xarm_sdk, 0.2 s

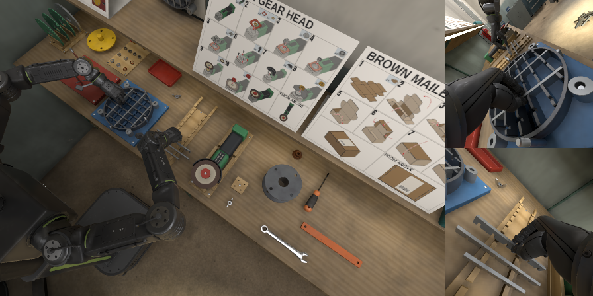R 556 -177 52, 0 0 -100, 100 -1 0, 0, tips 13 33 104, 20 43 106, 5 44 105, -8 35 47, -18 35 43. L 563 145 45, 3 -11 -99, -4 99 -11, 0, tips 13 -32 104, 20 -43 105, 5 -44 105, -8 -36 47, -18 -35 43. Base. Camera 350 -560 1013, 29 18 -94, 57 -82 2
right.set_servo_cartesian([556.3, -176.9, 51.9, -179.9, -0.2, 89.4])
right.set_gripper_position(0)
right.move_thumb(12.8, 32.8, 103.8)
right.move_index(20.3, 43.5, 105.9)
right.move_middle(5.5, 44.1, 105.4)
right.move_ring(-8.3, 35.4, 47.2)
right.move_little(-18.2, 34.7, 42.9)
left.set_servo_cartesian([563.3, 145.0, 45.3, -173.5, 1.6, -177.2])
left.set_gripper_position(0)
left.move_thumb(12.8, -32.5, 103.9)
left.move_index(20.1, -43.0, 105.3)
left.move_middle(4.9, -44.0, 105.3)
left.move_ring(-8.1, -35.7, 46.8)
left.move_little(-18.4, -35.2, 42.9)
base.move(0.0, 0.0, 0.0)

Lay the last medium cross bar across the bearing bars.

right.set_servo_cartesian([557.2, -158.7, 64.3, -180.2, 0.2, 96.4])
right.move_thumb(18.9, 69.6, 79.9)
right.move_index(13.2, 21.0, 93.4)
right.move_middle(3.1, 24.0, 92.1)
right.move_ring(-8.4, 35.6, 47.1)
right.move_little(-17.9, 34.7, 42.8)
left.set_servo_cartesian([563.3, 145.1, 44.7, -173.5, 1.6, -177.2])
left.set_gripper_position(6)
left.move_thumb(13.8, -32.5, 103.9)
left.move_index(20.1, -42.0, 105.3)
left.move_middle(4.9, -43.0, 105.3)
left.move_ring(-8.2, -34.9, 47.2)
left.move_little(-18.1, -35.3, 43.0)
base.move(0.0, -0.2, 0.0)
